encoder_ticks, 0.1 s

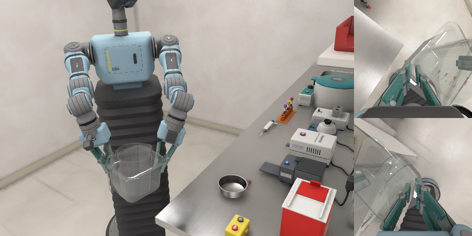R joints 69 -9 34 11 -100 -160, 562 -77 170, 2 25 -97, -17 -95 -25, 11. L joints 62 -4 43 22 -94 0, 581 87 158, 14 -41 -90, -15 -91 39, 11. Torso joints 487. Camera 1411 38 708, -90 13 -42, 16 99 -5
2832,1948,2435,2176,912,227,11,2752,2006,2535,2297,973,2043,11,487

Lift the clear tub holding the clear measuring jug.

2828,1948,2444,2174,906,228,0,2749,2009,2543,2302,968,2045,26,487
